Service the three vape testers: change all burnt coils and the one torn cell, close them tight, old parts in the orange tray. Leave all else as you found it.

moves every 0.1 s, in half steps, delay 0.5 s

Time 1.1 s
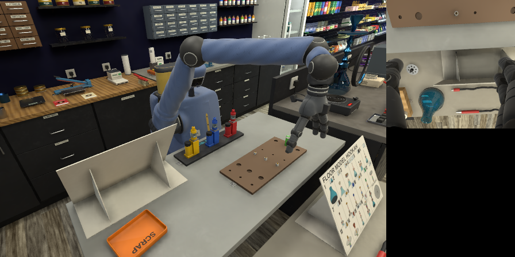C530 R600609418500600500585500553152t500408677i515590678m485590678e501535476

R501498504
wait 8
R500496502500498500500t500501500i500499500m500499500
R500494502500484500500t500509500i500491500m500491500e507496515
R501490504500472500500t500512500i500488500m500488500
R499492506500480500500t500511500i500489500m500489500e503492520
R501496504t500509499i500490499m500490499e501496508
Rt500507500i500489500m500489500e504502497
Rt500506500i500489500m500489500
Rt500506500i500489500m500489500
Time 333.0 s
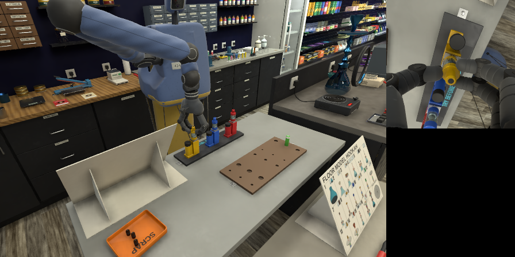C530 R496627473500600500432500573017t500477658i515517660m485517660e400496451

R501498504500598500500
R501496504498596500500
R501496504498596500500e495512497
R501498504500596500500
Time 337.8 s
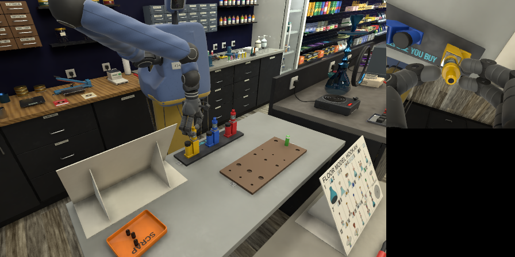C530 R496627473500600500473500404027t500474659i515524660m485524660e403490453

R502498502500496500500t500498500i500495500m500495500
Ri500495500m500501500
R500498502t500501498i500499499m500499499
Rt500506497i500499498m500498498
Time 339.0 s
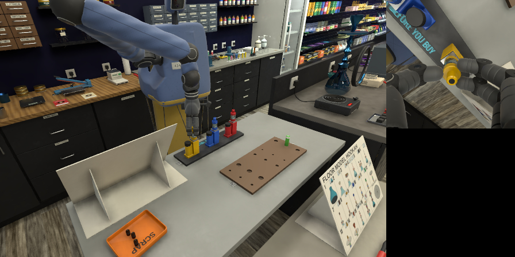C530 R496627473500600500474500403018t500478658i515518660m485518660e402490453

R501496504498594500500
R501498504498594500500e491512495
R499498504500596500500
R499496504500596500500e489512496
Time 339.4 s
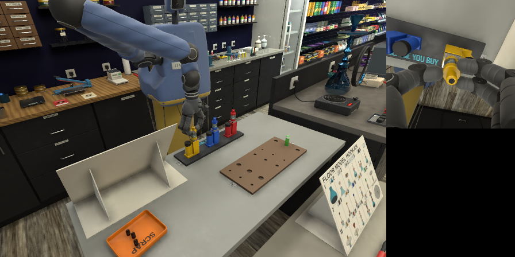C530 R496627473500600500417500444017t500478658i515518659m485517659e402492452

R499498504500594500500
R499498504498596500500e491512495
R499496504498596500500
R499496504500596500500e491512497
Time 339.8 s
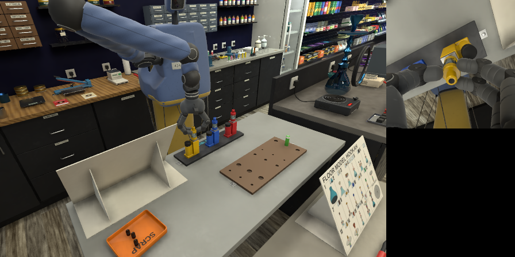C530 R496627473500600500400500504017t500478658i515518660m485517659e401494451

R499498504500596500500
R499498506498594500500e495512497
R501498506498594500500
R501498506500594500500e491512497
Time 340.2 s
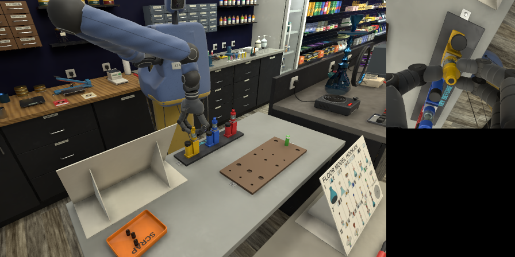C530 R496627473500600500427500568017t500478658i515517660m485517659e401496450

R501498506500596500500
R501496506498596500500
R501498506498596500500e495512497
R503498504498596500500
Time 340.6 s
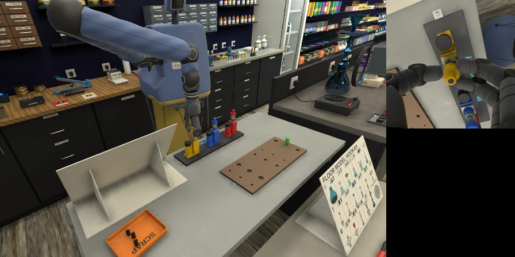C530 R496627473500600500498500600017t500477658i515517660m485518660e400498450

R503496504498596500500e495510497
R503498504500596500500
R504498501500596500500t500508497i500499500m500492497e495510497
R504498501498592500500
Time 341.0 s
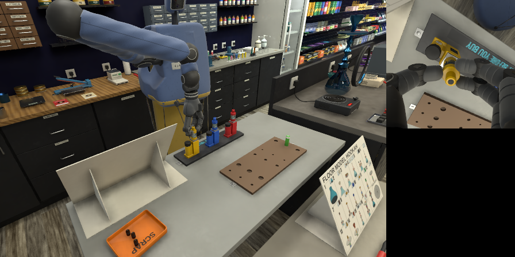C530 R496627473500600500557500582017t500478658i515515659m485519660e399500449

R504498499498580500500m500491496
R504498499500562500500t500504498m500494497e494508499
R502498500500538500500t500501500m500499500
R502496500500510502500t500498500i500501500m500501500
